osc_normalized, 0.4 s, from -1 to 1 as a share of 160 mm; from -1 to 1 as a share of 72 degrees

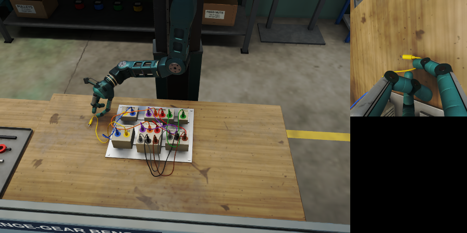R 142 -396 888, 43 -47 -77, -52 57 -64, 27, tips 0 30 106, 15 9 153, -16 9 153. Base. Camera 988 -69 1866, -63 3 -77, 5 100 0

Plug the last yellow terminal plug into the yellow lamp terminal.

[0.000, 0.005, 0.003, 0.000, 0.000, 0.000, 0.63, 0.000, 0.000, 0.000, 0.000, 0.000, 0.000, 0.000, 0.000, 0.000, 0.000, 0.000, 0.000]
